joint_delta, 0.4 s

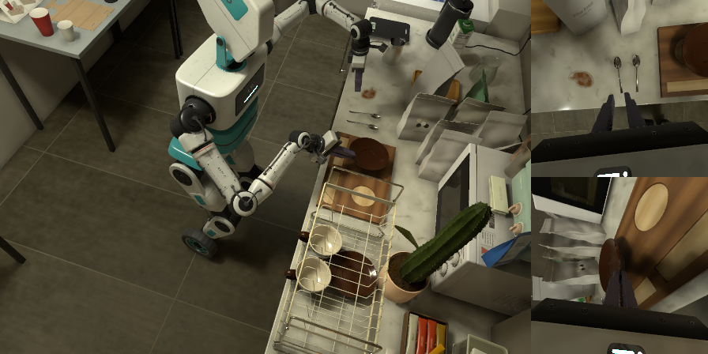R joints 54 18 -69 109 20 -62 136, 538 100 71, 67 54 -51, -40 -32 -86, 4. L joints 124 75 -110 110 94 -91 47, 443 394 147, 20 5 -98, 23 -97 0, 24. Torso joints 321. Base. Camera 608 -906 1238, -22 53 -82, 89 46 6

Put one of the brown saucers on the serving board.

R490422485414431493536496 L500501500500501500500500 B500500500
